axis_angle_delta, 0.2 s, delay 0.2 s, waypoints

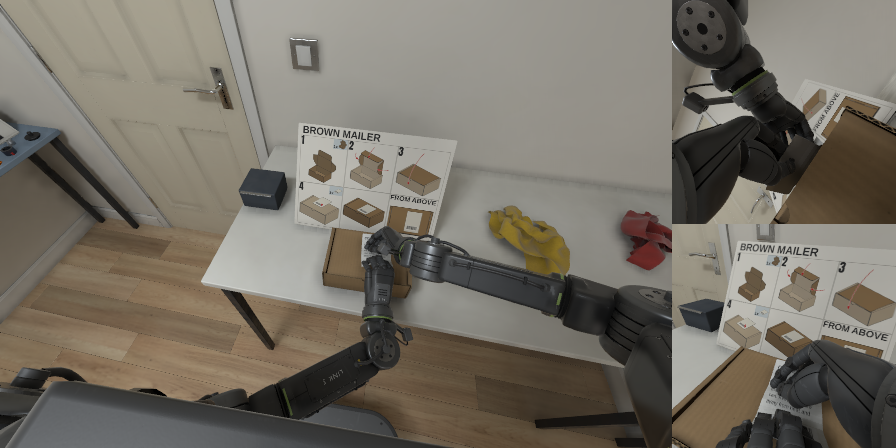R 512 -23 96, 2 57 -82, 100 -3 1, 0, tips 11 41 101, 21 41 104, 2 41 106, -10 54 101, -22 43 91. L 469 -42 97, 84 23 -49, -53 17 -83, 0, tips 13 -36 103, 17 -45 105, 3 -43 105, -10 -40 101, -23 -41 92. Base. Head 8 52. Camera 126 9 683, 61 9 -79, 14 -99 0

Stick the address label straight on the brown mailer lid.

right position: 0.0 0.0 -0.3; rotation: 0.91 0.33 0.24 0.3; thumb: -0.4 -0.2 0.1; index: 0.0 0.0 0.0; middle: 0.1 -0.1 -0.1; ring: -0.1 0.0 0.1; little: -0.1 0.0 0.0
left position: -0.2 0.0 0.2; rotation: -0.10 -0.99 0.06 0.9; thumb: 0.0 0.1 0.0; index: 0.0 -0.2 0.0; middle: 0.0 -0.2 0.0; ring: 0.0 -0.1 0.0; little: 0.0 -0.1 0.0
base: 0.0 0.0 0.0
head: 0.4 -0.1
